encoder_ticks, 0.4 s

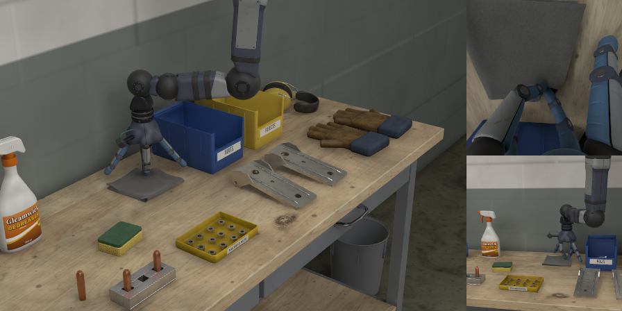R joints -33 -4 100 2 -96 73, 237 150 920, 0 0 -100, 75 -67 0, 0, tips 0 -6 148, 104 0 138, -1 9 148, -104 0 138. Torso joints 590. Base. Camera -1066 1537 1848, 53 -73 -43, -81 -58 -1
1676,2004,3186,2067,954,2876,0,0,-6,148,104,0,138,-1,9,148,-104,0,138,590,0,0,2048

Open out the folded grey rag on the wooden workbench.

1671,1996,3242,2062,905,2887,0,0,8,139,100,0,140,0,-11,137,-100,0,140,590,0,0,2048
